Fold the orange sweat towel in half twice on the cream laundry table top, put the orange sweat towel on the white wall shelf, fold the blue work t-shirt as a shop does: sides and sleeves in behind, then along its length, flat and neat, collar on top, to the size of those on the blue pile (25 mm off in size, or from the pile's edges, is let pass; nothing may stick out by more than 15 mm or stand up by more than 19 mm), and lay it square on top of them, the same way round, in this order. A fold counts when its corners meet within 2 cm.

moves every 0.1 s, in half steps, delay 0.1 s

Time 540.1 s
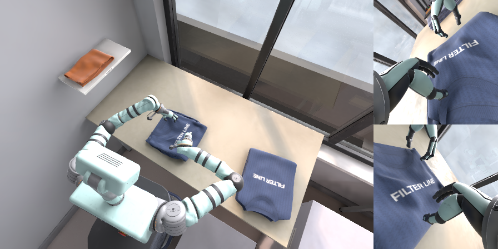C563 R492768360501600503526496596044t513511605i518567606m504568605e545721289 L464768398503600499401503514044t513489604i518433605m503432605e376738371

R488500479500524500500 L510498515500524500500
R488506479500522500500 L507506514500522500500
R490516480500522500500 L507516514503520501500
R489522483500520500500 L508522512503520501500
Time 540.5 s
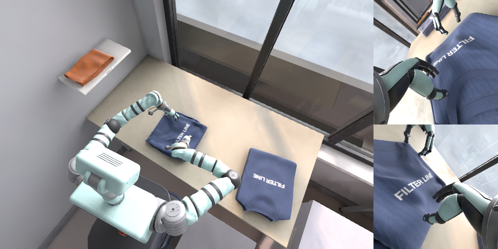C563 R489770355502600503543496590044t513511605i518567606m504568605e543722292 L467770402503600498405504532044t513489604i518433605m503432605e384736371

R491526482497518499500 L507526510500518500500
R493528486497514499500 L504528509500514500500
R495530489500510500500 L503528505502510499500
R496528493500506500500 L501526502
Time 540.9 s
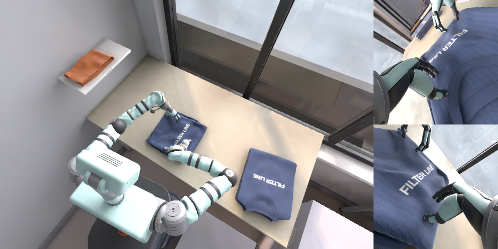C563 R488777352502600502555497583044t513511605i518567606m504568605e539728295 L468777405503600498410504544044t513489604i518433605m503432605e394734369

R498526496 L499526498
R497516499 L496514497
hold
hold
